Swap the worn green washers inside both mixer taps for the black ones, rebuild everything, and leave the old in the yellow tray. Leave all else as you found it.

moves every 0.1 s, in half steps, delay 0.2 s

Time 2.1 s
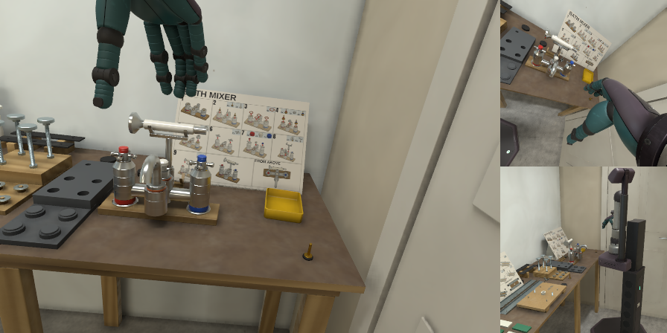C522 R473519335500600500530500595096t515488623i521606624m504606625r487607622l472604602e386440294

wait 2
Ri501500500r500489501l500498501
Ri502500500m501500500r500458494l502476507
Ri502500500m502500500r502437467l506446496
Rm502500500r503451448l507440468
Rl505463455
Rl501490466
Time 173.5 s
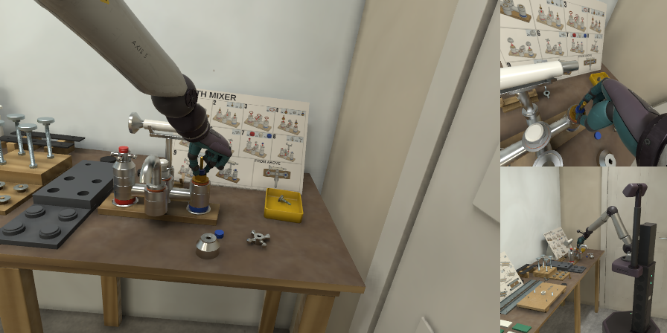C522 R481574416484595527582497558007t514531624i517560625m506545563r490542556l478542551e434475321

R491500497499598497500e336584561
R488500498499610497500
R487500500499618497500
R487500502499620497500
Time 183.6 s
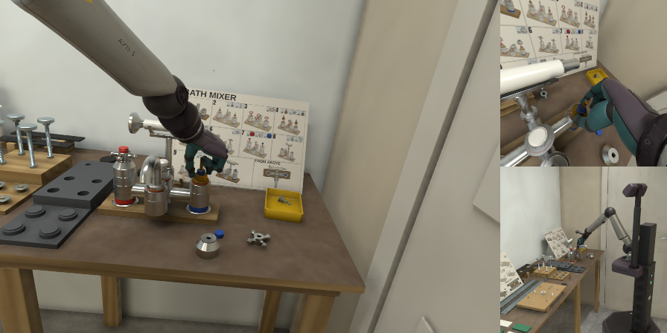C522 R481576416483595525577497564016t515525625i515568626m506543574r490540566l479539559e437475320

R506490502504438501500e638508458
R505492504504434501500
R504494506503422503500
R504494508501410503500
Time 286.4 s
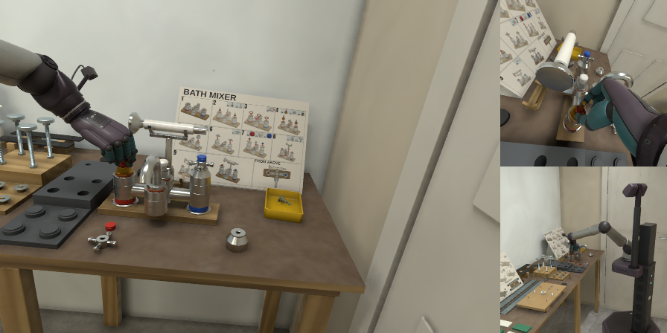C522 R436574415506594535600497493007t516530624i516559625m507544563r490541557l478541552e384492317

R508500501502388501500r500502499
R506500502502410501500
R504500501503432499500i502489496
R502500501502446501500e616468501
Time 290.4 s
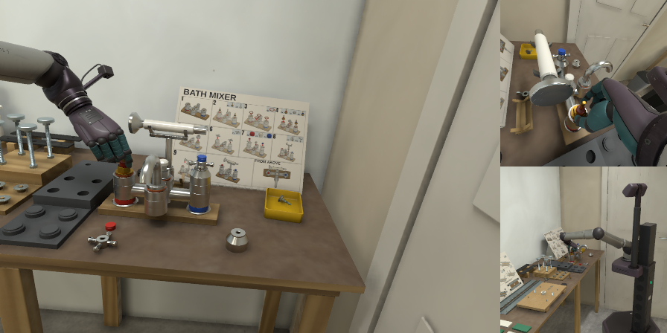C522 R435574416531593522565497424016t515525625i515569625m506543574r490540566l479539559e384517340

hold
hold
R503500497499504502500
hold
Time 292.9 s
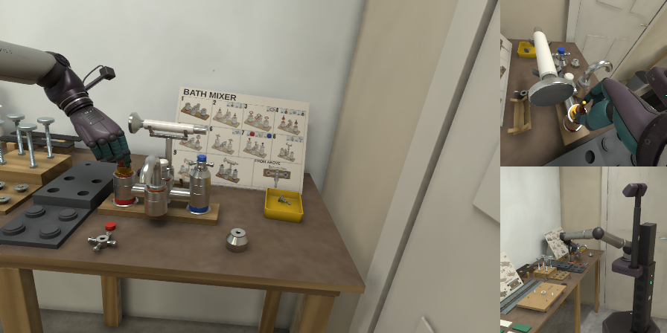C522 R435574415521593529586497448007t515530624i516560625m506544565r490540558l479541552e379505327

R511500498501378498500t500508498i501495498
R513500500500378500500t500509498i501494498r500501499
R512502502502378501500t500511497i501492498r500502499
R510500501502390501500t499513496i501491497
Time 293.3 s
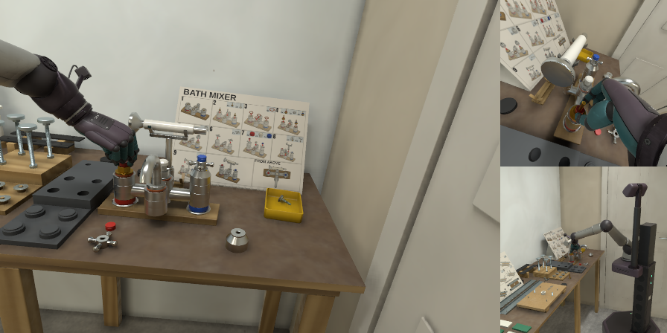C522 R436574415499594535599497511008t516530625i516560625m507545563r490541557l478542551e386488314

R506500502503412499500t499515496i502490497
R504500501503434499500t498516495i502489496e630452499
R503500503503446499500
R503500503502452501500
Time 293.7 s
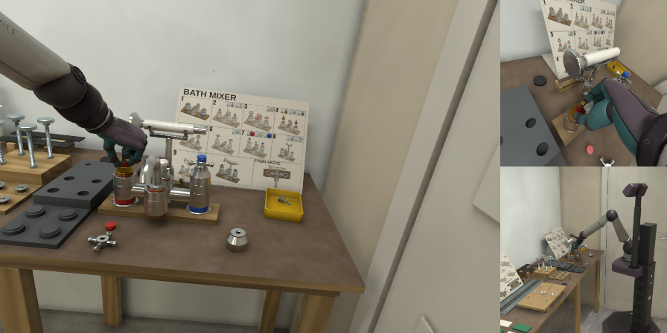C522 R437574415480594529577497563007t517530625i516560625m507545563r490543556l478542551e410475312

R505502504501454503500t498514496e630482506
R505500504499456502500
R505500504499456502500
R503500503500458500500
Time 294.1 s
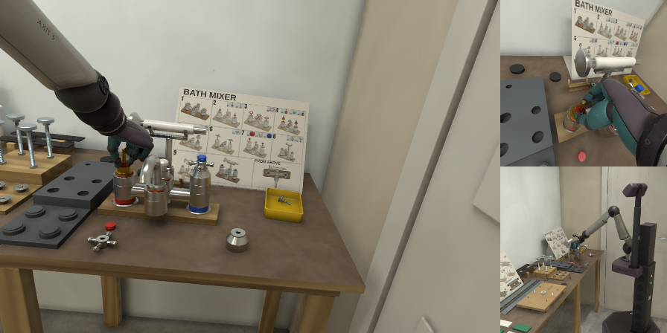C522 R437574415473593523558496581007t516531624i516561625m507545563r490543556l478542551e429471312

R504498501501470503500
R504498501501482503500
hold
hold
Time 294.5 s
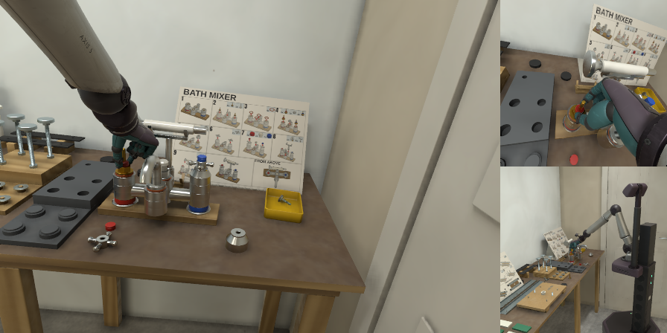C522 R437574416469594517540496592007t517531624i516561625m507545563r490543556l478542551e445472312

hold
hold
R501500498500504500500t498511497i502490497
R501500498500508500500t499504499i500497499
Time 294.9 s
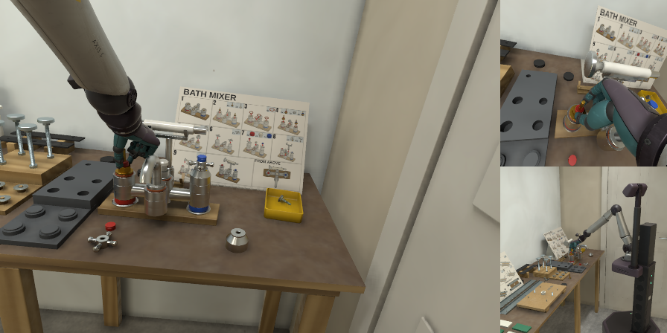C522 R437574416468593517538496592007t516531624i516561625m507545563r490543556l478542551e447472312

R501498498500510500500t500499500i500501500
R501498498500512500500t500497500i500504500
R501500498500516500500t500495500i500505500
R501500496500520500500
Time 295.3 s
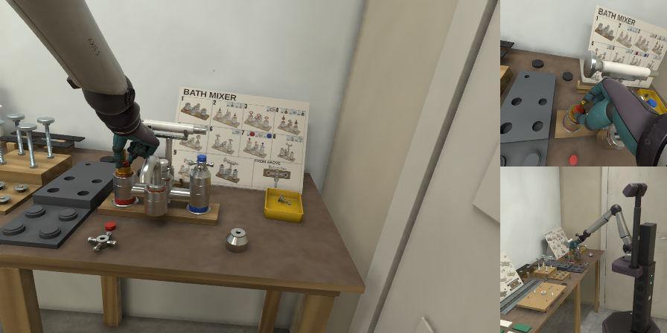C522 R437574416469593518541496591009t516529625i516562625m507545563r490543556l478542551e443471312

R499500496500528500500
R499498496500536500500
R498498495500540500500
R498498495500546500500e367520497
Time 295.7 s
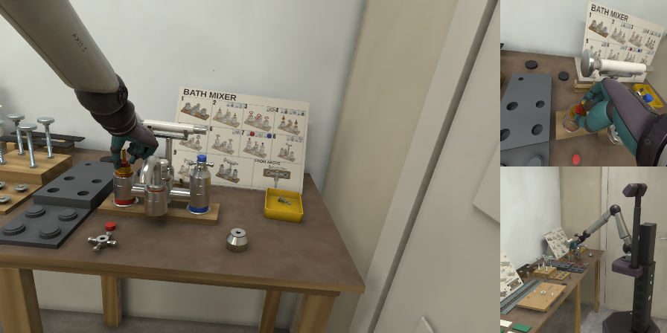C522 R437575416471593521551497586015t516525624i516566625m507545563r490543556l478542551e431471313

R498496495502552501500e359530497
R498496495501560498500e357540496
R497494497501564498500
R497496497501576498500
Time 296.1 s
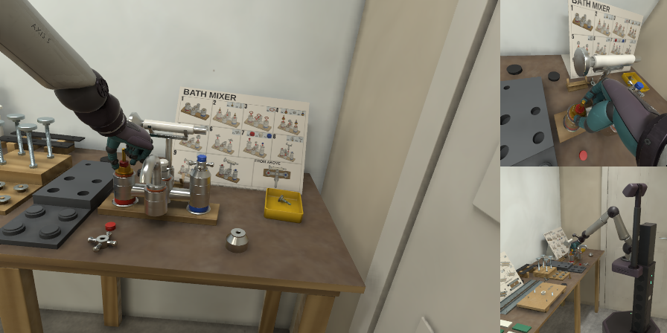C522 R437575415476593527571498571016t516524625i516566625m507545563r490543556l478542551e411475312

R496496494501594498500i500501500m500499503r500499502l500499502
R491496495501612496500t500501500m500499506r500497504l501498503
R487496495501624496500t499501500m500500506
R486496497501630498500m500500504r500499503l501499502
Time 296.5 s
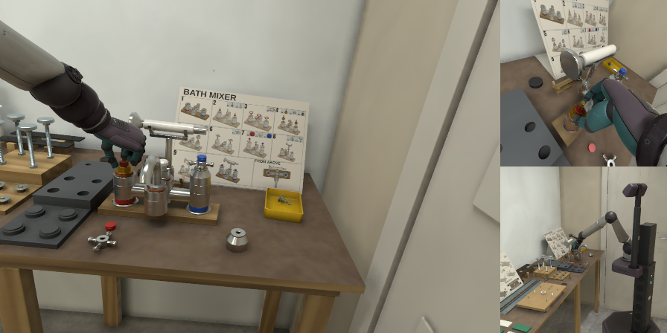C522 R437575415490593534593498535016t516525625i516567625m507544564r490542557l478541552e388487313

R487500500501632498500m500499503l500499502
R489502500500632500500i500501500m500499503r500500502l500499503
R490504503498632499500m500499503r500500502
R491506501497626501500m500500502r500500502
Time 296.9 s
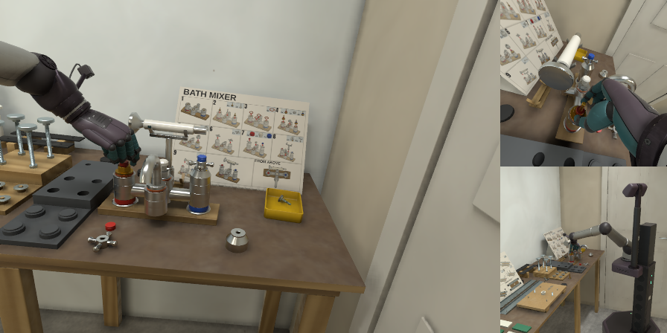C522 R436574415515593534595497468015t515525625i516567625m507543570r490540561l479539555e376507325

R495506502497616501500m500500502r500500502l500500502
R498504499497592503500m500501502r500500502
R501502498497560503500r500500502
R503500497497530503500r500500502l501500501
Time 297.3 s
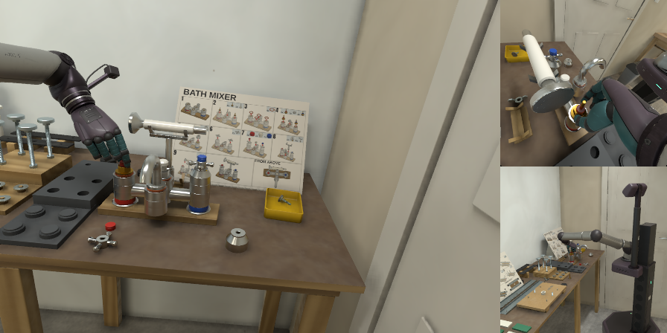C522 R435574416533593518555497416015t515525625i516569625m507543573r490540564l478539558e386520344

hold
hold
hold
hold
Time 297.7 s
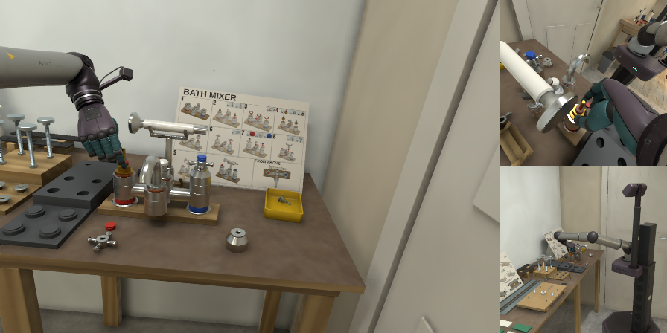C522 R435574415535593510538496408016t515525625i516569625m507544574r490540566l479539559e391523348

hold
Rt500505500i500497500
R501500496
Rt500505500i500497500
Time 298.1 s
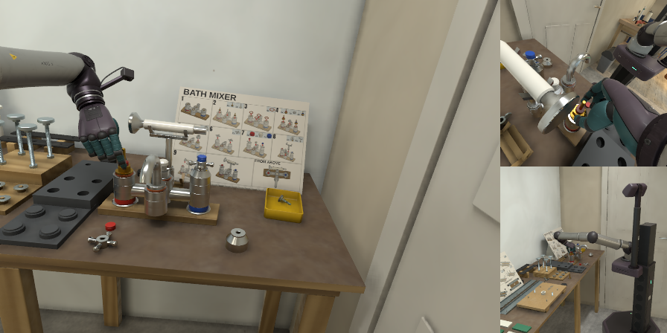C522 R435574416534593510538496408014t515526625i516568625m507544574r490540566l479539559e391523348

Rt500500499i500497500
Ri500497500
Ri500496500
Ri500496500
Rt500499500i500496500
Ri500495500
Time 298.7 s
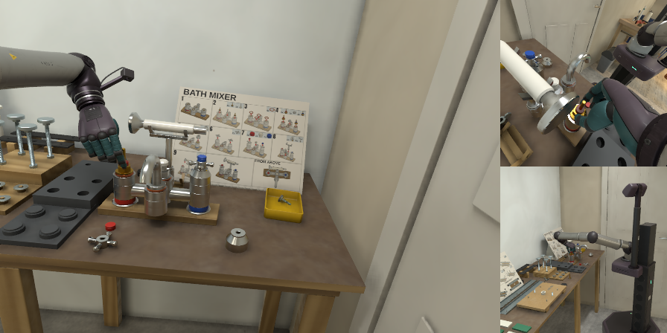C522 R435574415534593510538496408011t515527624i516562625m507544574r490540566l479539559e391523348

Rt500504500i500496499
Rt500510498i501491497m500500497r500500497l500501498
Rt501514497i502487495l500500497
R503500499500498500500m500500497r500500497l501500497
R503500497500480500500t501513497i503486495m500500497r500500497l501500497
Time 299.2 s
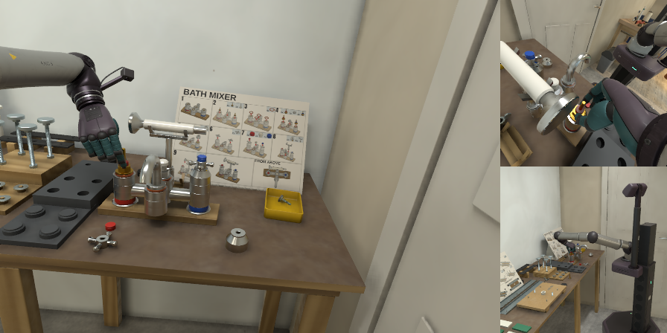C522 R435574415534593510538496408007t515530624i516560625m507544572r490540564l479539558e391523348

R504500495500458500500m500500497r500500497
R505500493502428501500i502486495m500500497r500500497l500500498
R507500492502404501500m500500497r500500497l500500498
R509500493501388498500
